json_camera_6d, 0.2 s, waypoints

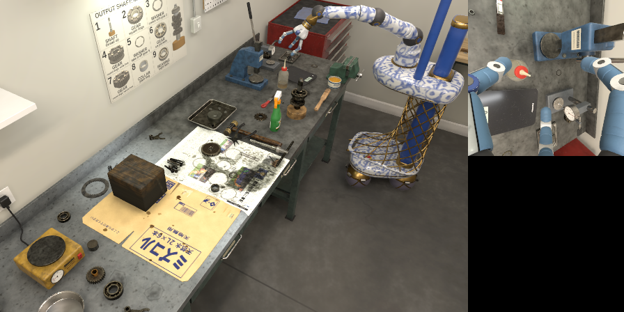R 316 -638 2219, -60 62 51, -41 -78 46, 99, tips 0 -57 147, 50 29 147, -50 29 147. Base. Camera 1248, 1 -75 -66
{"arm": {"position": [0.316, -0.638, 2.219], "rotation": [-0.688, -0.063, -0.723, -0.414, -0.784, 0.462], "gripper": 0.099, "thumb": [0.000, -0.057, 0.147], "index": [0.050, 0.029, 0.147], "middle": [-0.050, 0.029, 0.147]}, "base": [0.000, 0.000, 0.000]}

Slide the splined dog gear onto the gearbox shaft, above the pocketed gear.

{"arm": {"position": [0.316, -0.638, 2.219], "rotation": [-0.693, -0.056, -0.718, -0.417, -0.782, 0.464], "gripper": 0.099, "thumb": [0.000, -0.057, 0.147], "index": [0.050, 0.029, 0.147], "middle": [-0.050, 0.029, 0.146]}, "base": [0.040, -0.108, -0.002]}
